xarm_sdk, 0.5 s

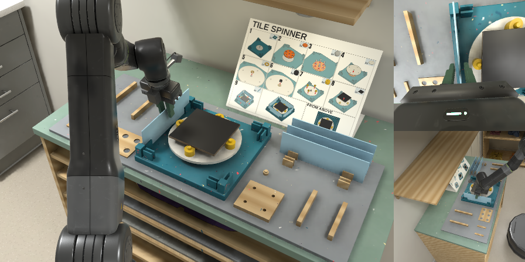R 594 226 104, 20 0 -98, 0 -100 0, 22. Base. Camera -214 -396 888, 64 41 -65, 53 -85 -1
arm.set_servo_cartesian([594.1, 226.0, 104.1, -179.9, -11.5, 0.1])
arm.set_gripper_position(170)
base.move(0.0, 0.0, 0.0)

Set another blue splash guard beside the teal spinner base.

arm.set_servo_cartesian([596.4, 213.4, 134.6, -180.0, -11.4, -2.4])
